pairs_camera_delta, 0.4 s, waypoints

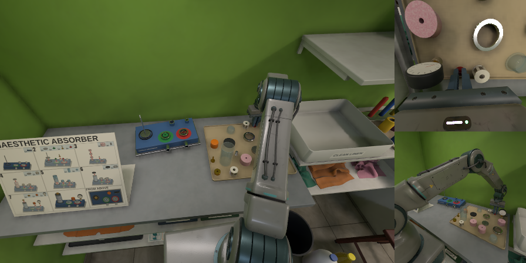R 314 -42 991, -1 68 73, -98 13 -14, 7. Base. Camera 723, 0 -68 -73

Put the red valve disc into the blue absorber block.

position x=-2 y=-10 z=-10 grip=-1 | base forward=+0 left=+0 turn_left=+0.0
